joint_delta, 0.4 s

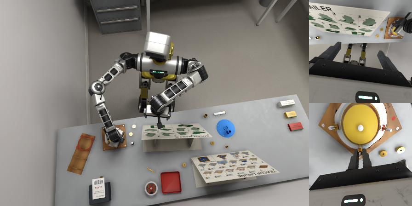R joints 106 29 -125 69 115 -71 136, 556 -221 55, 1 2 -100, -97 26 0, 12. L joints 142 1 -123 58 -32 99 -135, 449 19 362, 0 0 -100, 0 -100 0, 110. Torso joints 350. Base. Camera 743 21 1329, -36 -2 -93, -10 99 2

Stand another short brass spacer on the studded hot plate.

R479504518498479502505488 B500500500
